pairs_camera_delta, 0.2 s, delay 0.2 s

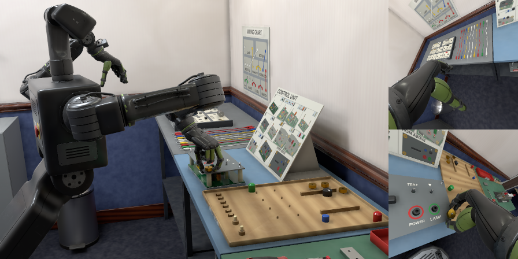R 49 125 1501, 6 97 24, 90 5 -42, 33, tips 15 22 124, 23 70 125, 6 71 125, -10 41 64, -22 40 58. L -338 -198 1878, 4 97 24, -70 20 -68, 96, tips 15 12 123, 21 -106 124, 4 -106 125, -13 -107 122, -28 -104 102. Base. Camera 579, -5 -97 -25

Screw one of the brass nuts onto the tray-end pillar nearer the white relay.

R: position x=+0 y=+1 z=+0 rotation rx=-2.4 ry=-46.6 rz=-11.9 grip=+1 thumb thumb_x=+0 thumb_y=-1 thumb_z=+0 index index_x=+0 index_y=+0 index_z=+0 middle middle_x=+0 middle_y=+1 middle_z=+0 ring ring_x=+0 ring_y=-1 ring_z=+2 little little_x=+1 little_y=-1 little_z=+2 | L: position x=+0 y=+0 z=+0 rotation rx=+0.0 ry=+0.0 rz=+0.0 | base forward=+0 left=+0 turn_left=+0.0
